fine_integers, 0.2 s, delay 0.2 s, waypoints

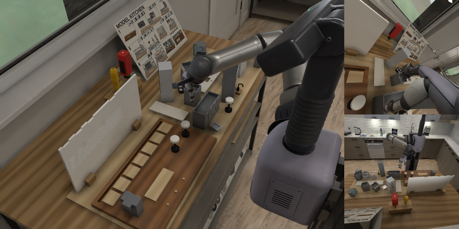R 462 -287 211, 1 -1 -100, 68 -74 1, 69, tips 12 -1 105, 20 80 105, 5 80 106, -8 33 55. Base. Camera 48 546 993, 36 -62 -69, -88 -47 -4
46231,-28654,21050,29140,11343,40,6885,1218,-145,10465,1988,7993,10548,516,8008,10552,-836,3343,5511,0,0,0

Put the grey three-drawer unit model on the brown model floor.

46678,-30949,25294,29963,9044,5,6888,1224,-120,10466,1986,7981,10544,512,7996,10551,-834,3343,5521,-11,-28,5
